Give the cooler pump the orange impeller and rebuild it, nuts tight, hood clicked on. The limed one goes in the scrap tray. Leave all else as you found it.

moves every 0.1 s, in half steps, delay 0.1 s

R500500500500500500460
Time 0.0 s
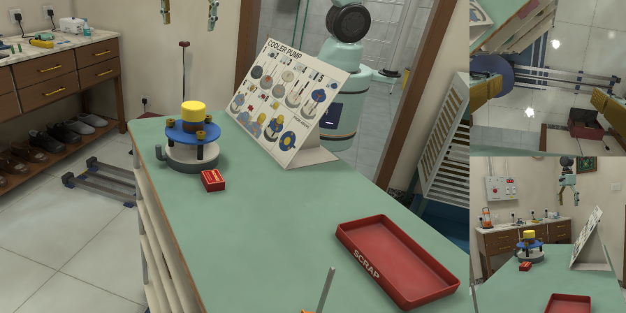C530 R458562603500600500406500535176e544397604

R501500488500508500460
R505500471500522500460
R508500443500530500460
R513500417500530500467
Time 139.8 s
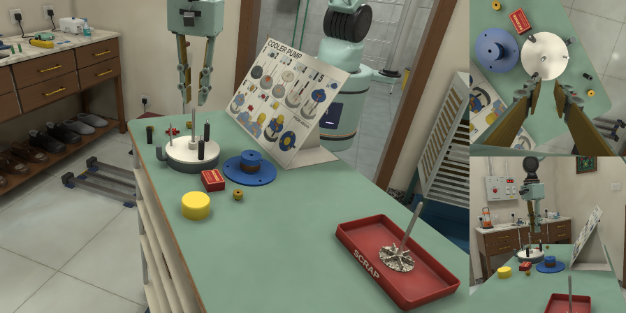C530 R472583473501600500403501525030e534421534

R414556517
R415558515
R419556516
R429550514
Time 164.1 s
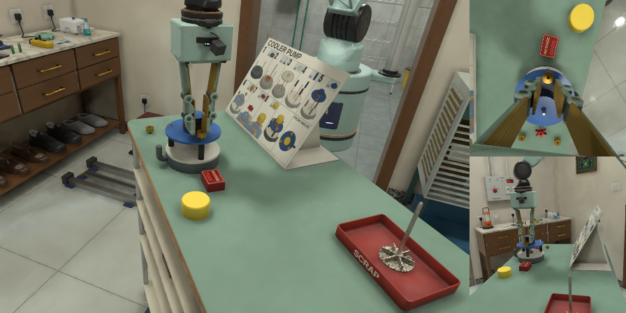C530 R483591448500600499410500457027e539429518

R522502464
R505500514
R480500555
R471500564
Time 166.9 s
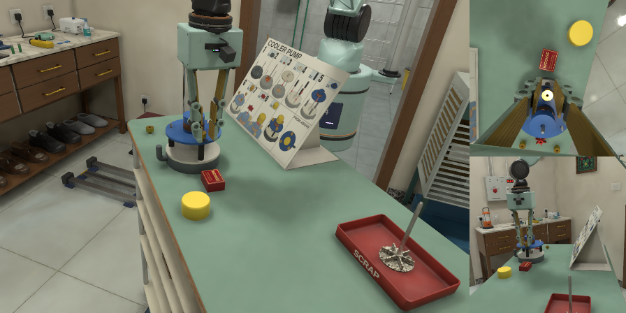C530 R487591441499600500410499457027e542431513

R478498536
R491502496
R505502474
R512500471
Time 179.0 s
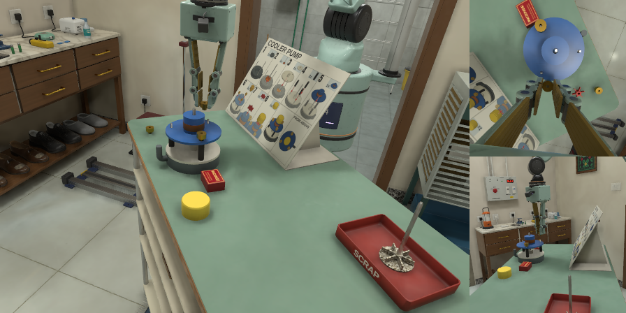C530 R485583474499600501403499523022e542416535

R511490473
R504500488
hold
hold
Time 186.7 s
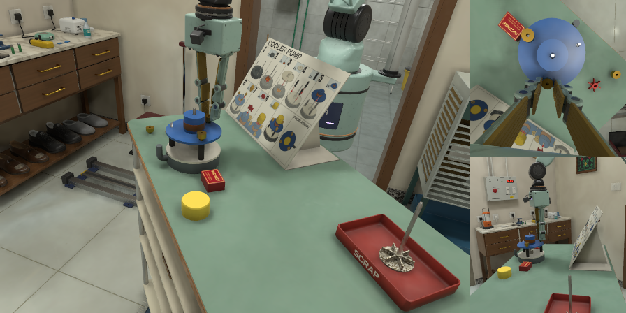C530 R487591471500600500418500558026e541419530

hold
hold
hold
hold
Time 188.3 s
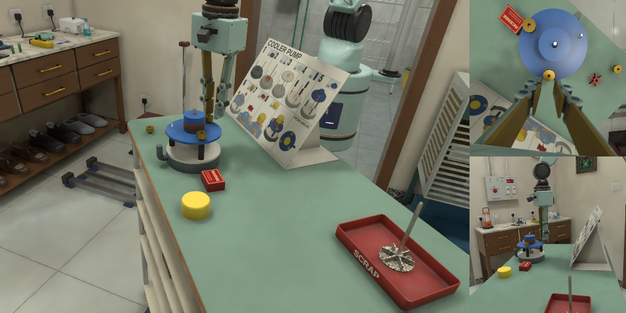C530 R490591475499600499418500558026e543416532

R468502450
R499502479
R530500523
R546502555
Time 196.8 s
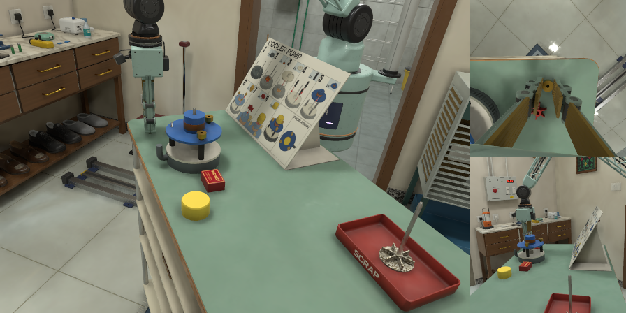C530 R441616495500600500473500596022e506442537

hold
R501482498
R505462491
R519442469
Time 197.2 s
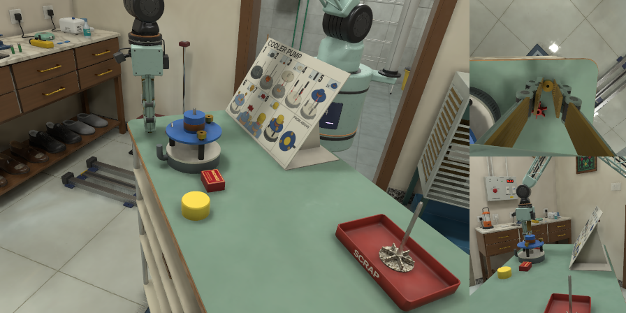C530 R441613494500600500473500596022e506441537

R534438443
R545436428
R548438424
R548440421
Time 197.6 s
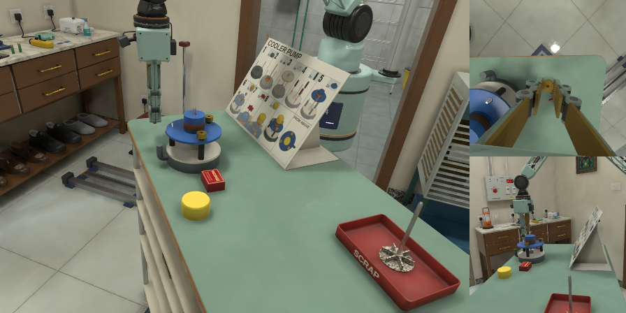C530 R449600482499600500473499596022e516434535

R545442421
R543446424
R540450432
R531462450
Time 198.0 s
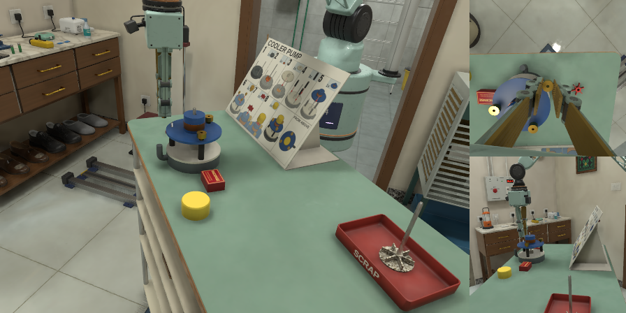C530 R460586464499600501473499596022e528429528

R519478469
R508490486
hold
hold
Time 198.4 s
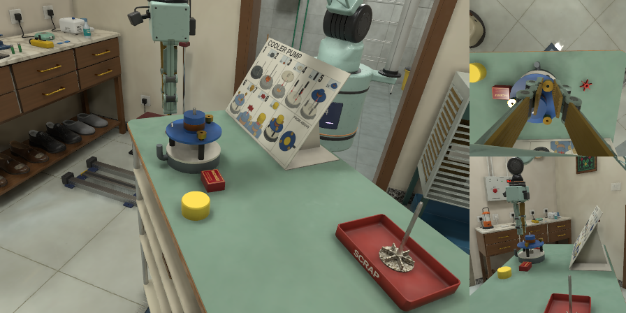C530 R462583460500600500473500596022e531428526

hold
R507512500
R513524503
R510526503
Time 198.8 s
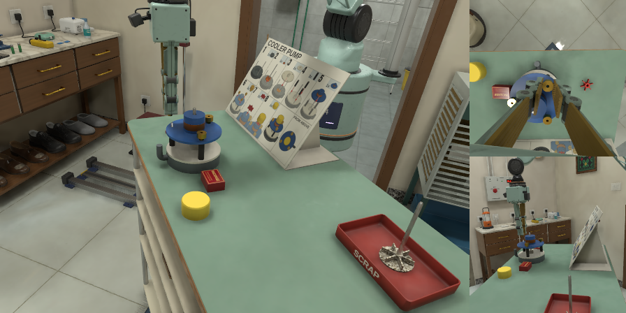C530 R463585460500600500473500596022e530428526

R503518502
R500516500
R500518500
R500516500
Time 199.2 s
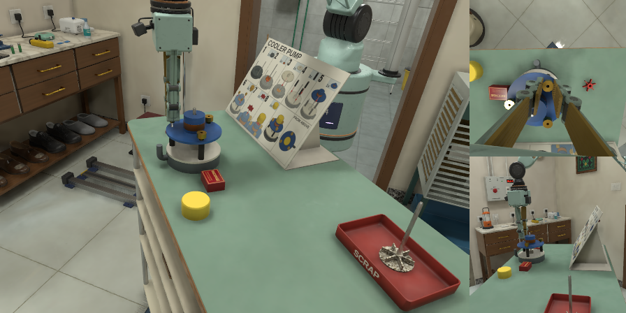C530 R464589461500600500473500596022e530430525

R500514500
hold
hold
R502502501500534500500
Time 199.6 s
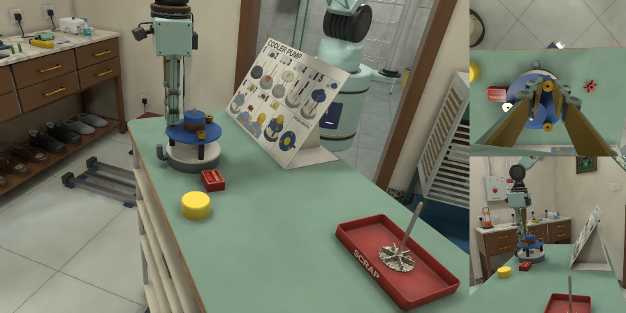C530 R464591461500600500473500596022e529431524

R502502501500568500500
R502502501501564498510
R502502501501532498504
hold
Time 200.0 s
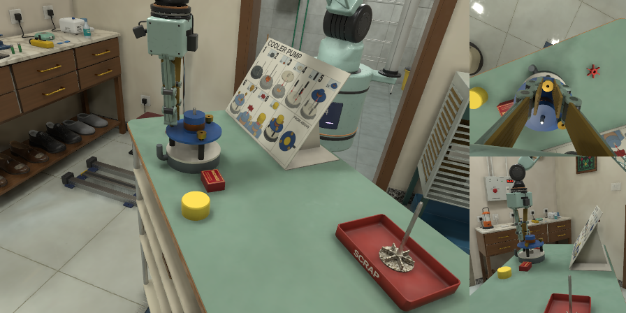C530 R464591461500600500510500600025e529431524

hold
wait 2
R499500502
R499498504
R487498507
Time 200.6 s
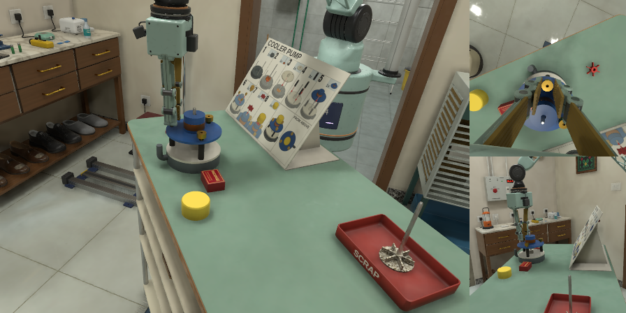C530 R464591461500600500511500599026e529431524

R465498509
R459500504
R475500496
R514500488
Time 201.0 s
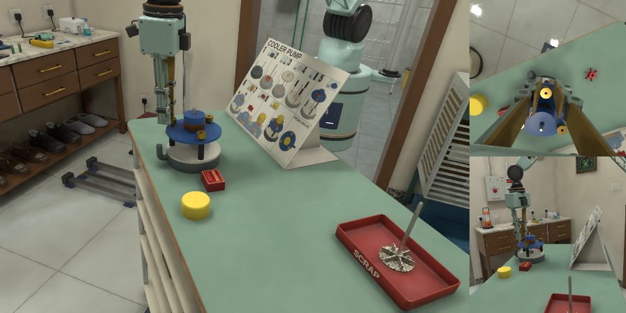C530 R459591462500600500511500599026e526433525

R559500485499500502500
R569498492
R542498502
R489500511
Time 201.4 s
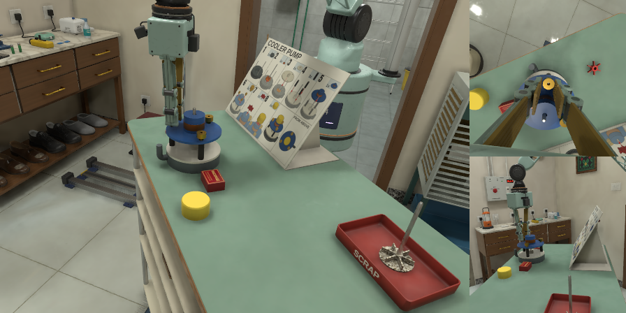C530 R468591460499600500511500599026e532429524

R441502515
R431502508
R458502498
R509502489
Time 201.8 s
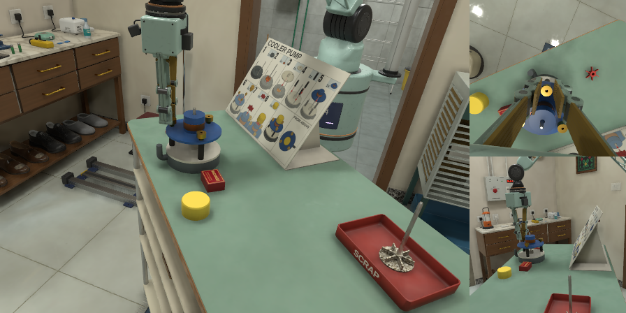C530 R459591461500600500511500599026e526432525

R558500487
R569498492
R544498501
R489500511
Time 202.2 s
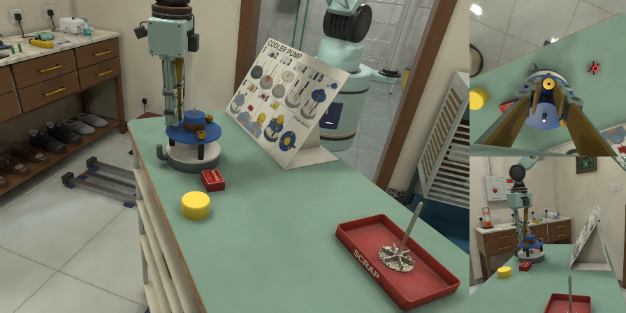C530 R468591460499600500511500599026e531429524

R441500515
R431502508
R457502497
R509500489
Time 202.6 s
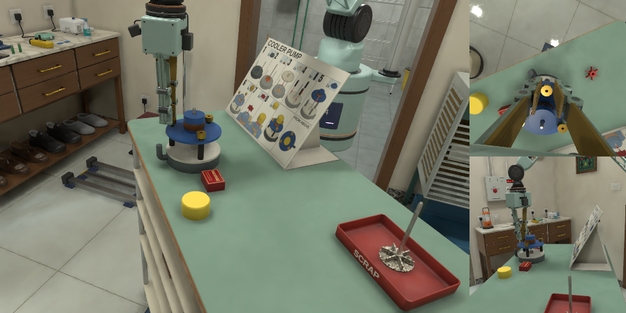C530 R460591462500600500511500599026e526432525

R558500487
R569498492
R542498502
R490500510
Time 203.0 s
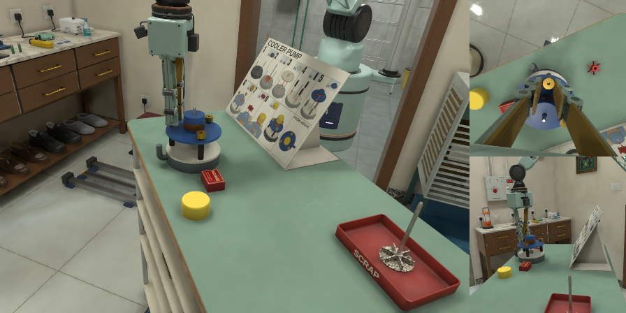C530 R468591460500600500511500599026e531429524

R441500515
R431502508
R458502498
R509500489
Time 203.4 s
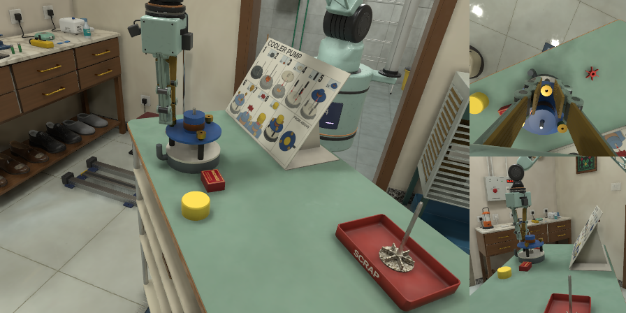C530 R460591461501600500511500599026e526432525

R558500487
R569500492
R542500502
R489498511
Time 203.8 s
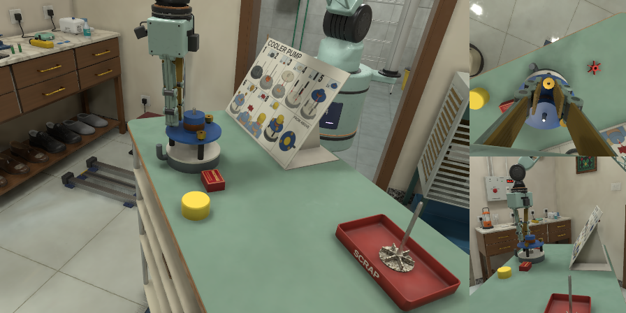C530 R467591460500600500511500599026e530430524

R441498515
R431500508
R457502497
R510500487
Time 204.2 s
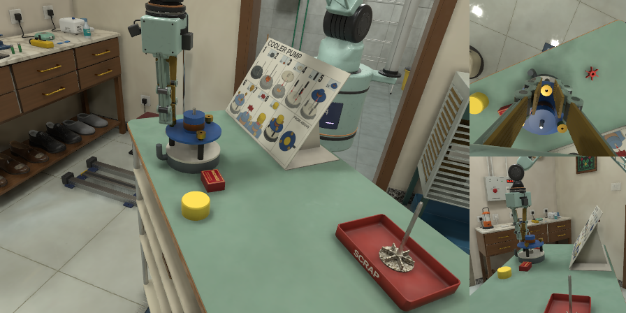C530 R459591462500600500511500599026e526432525

R559500485
R569500492
R544500501
R491500511
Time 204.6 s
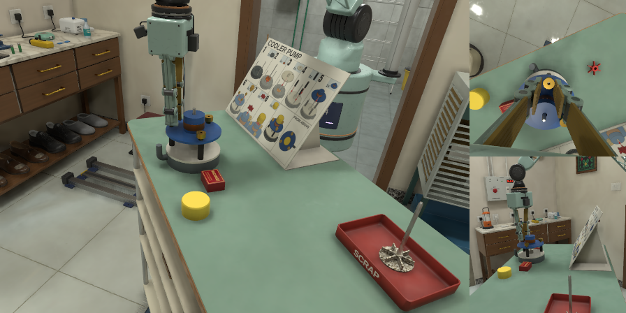C530 R467591460500600500511500599026e530430524

R441500515
R431502508
R457502497
R509500489
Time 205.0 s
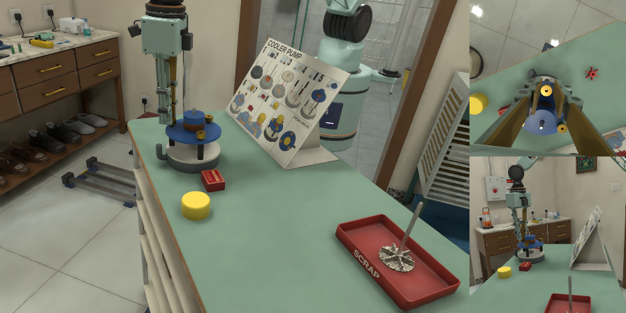C530 R460591461500600500511500599026e526432525

R558500487
R570498494
R544498501
R501500508
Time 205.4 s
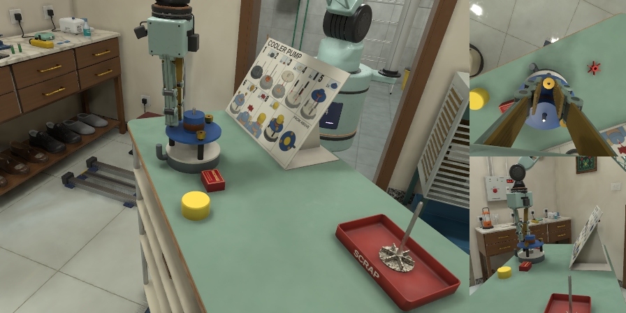C530 R468591460500600500511500599026e531429524

R474500511
R471502505
R482502501
R494500498
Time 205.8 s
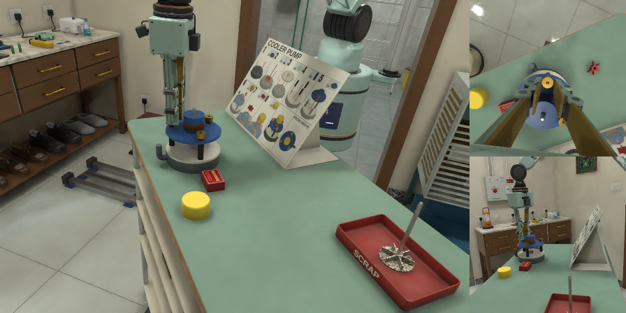C530 R465591461500600499511501599027e529430525

hold
hold
hold
R500500503
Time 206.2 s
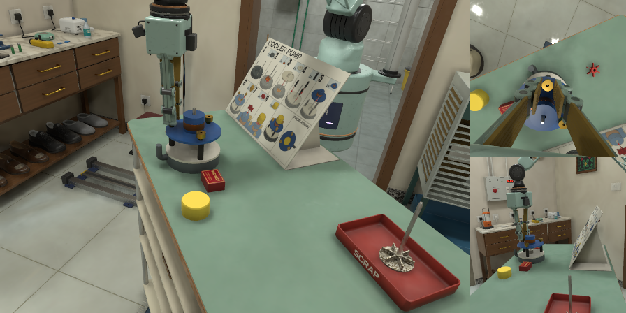C530 R464591461500600500511500599026e528431525

R495500506500502500500
R477500510
R460500510
R467500500
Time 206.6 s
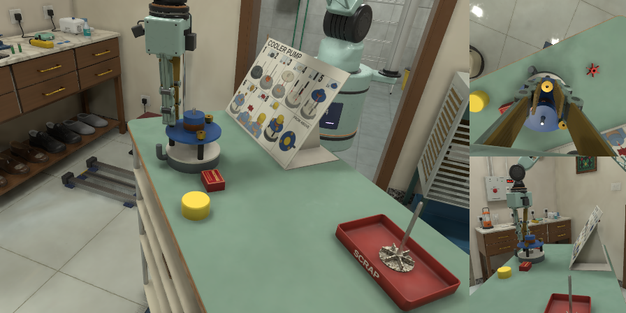C530 R461591461500600499512501599027e526432525

R490502493
R535502487
R568500487
R558498497
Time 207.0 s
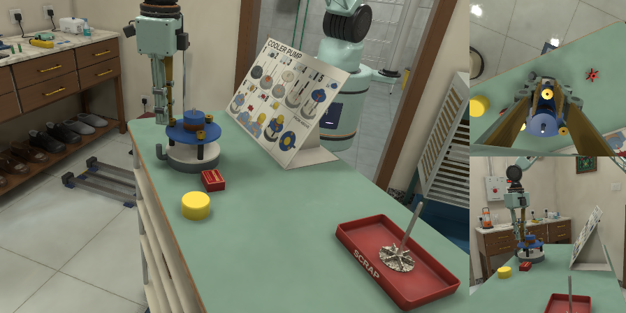C530 R461591461501600500512500599027e526432524

R520500507
R463500515
R430500512
R441502505
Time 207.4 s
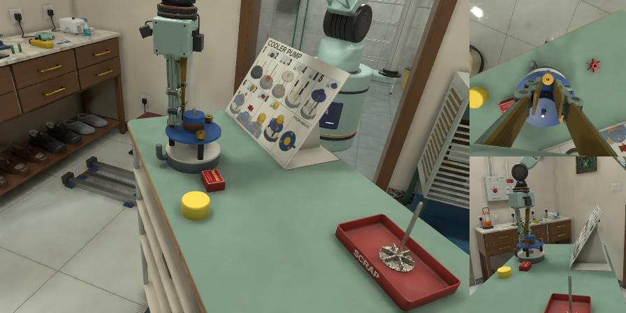C530 R466591461499600500511500599027e530430525

R480502493
R535500487
R570500488
R558500497
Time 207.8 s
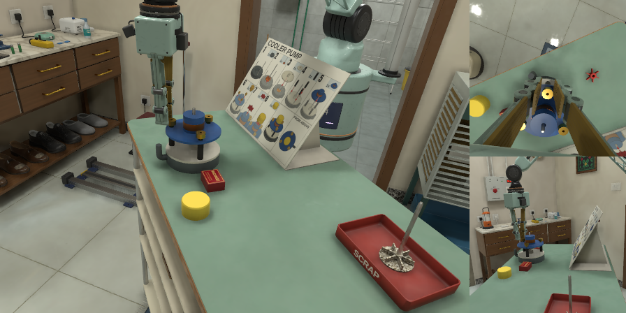C530 R462591461501600500512500599026e529431524

R522500507
R486500512
R468500508
R472500504
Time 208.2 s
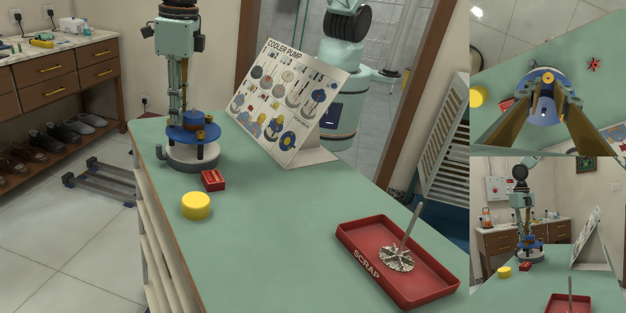C530 R467591461499600499511501599026e531429525

R487502497500496500503
R497500498500472500500
R500500497500444500500
R500500500500432500500
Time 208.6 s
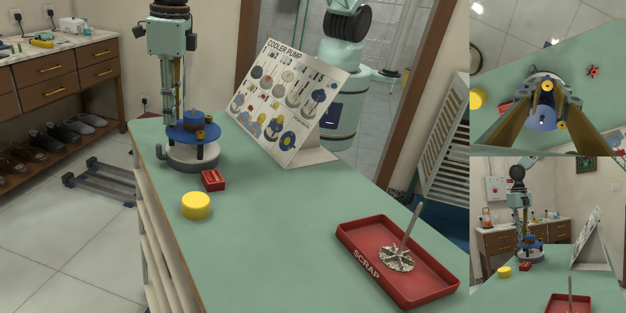C530 R464591461500600500503500600029e528431524

R500498500500436500500
R500500500500460500500
hold
hold
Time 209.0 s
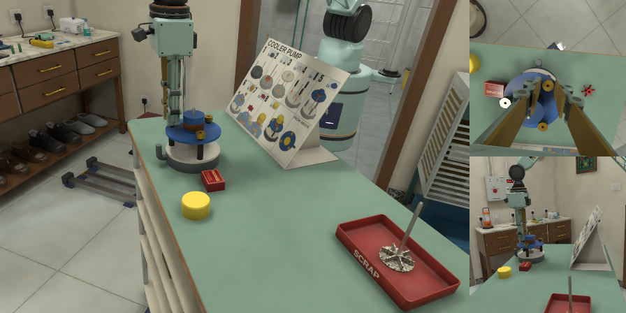C530 R464591461500600500461500592030e528431524

R500500500500500500470
hold
hold
hold
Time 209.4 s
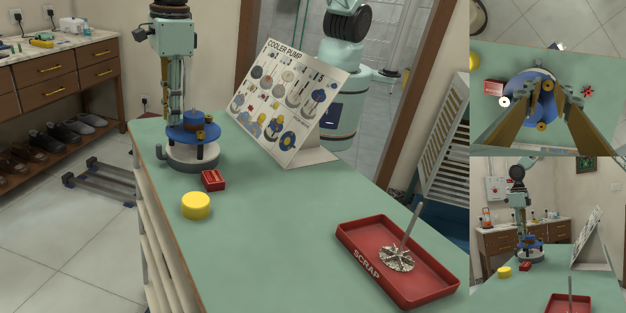C530 R464591461500600500460500592026e528431524

hold
hold
hold
hold
R500500500500536500500
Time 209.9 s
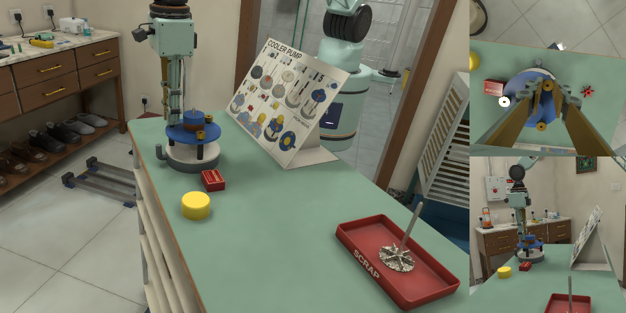C530 R464591461500600500460500592023e528431524

R500500500500570500500
R500500500500584500500
R500500500500584500500
R500500500500584500500
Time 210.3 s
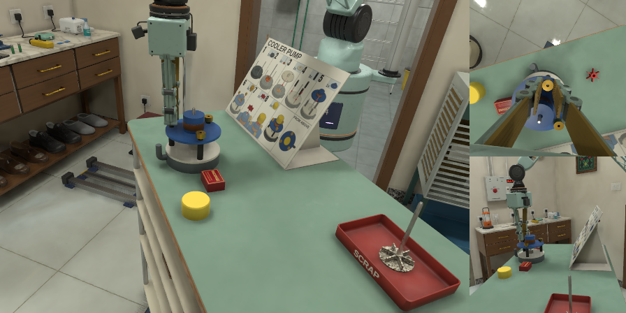C530 R464591461500600500507500600024e528431524

R500500500500584500500
R500500500500584500500
R500500500500582500500
R500500500500564500500
